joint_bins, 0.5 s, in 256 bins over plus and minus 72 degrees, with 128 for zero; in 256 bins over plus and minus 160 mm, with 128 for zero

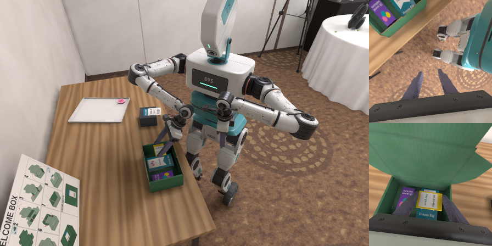R joints 101 11 -113 111 69 -94 141, 454 -103 120, 45 -37 -81, -63 -77 0, 79. L joints 95 50 -82 130 110 -98 12, 285 175 201, -17 0 -98, -93 -34 16, 50. Torso joints 351. Base. Camera 1016 448 953, -63 -43 -65, -56 83 0

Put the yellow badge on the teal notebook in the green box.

116 123 117 121 116 135 134 122 128 128 128 128 128 128 128 100 127 128 128 128
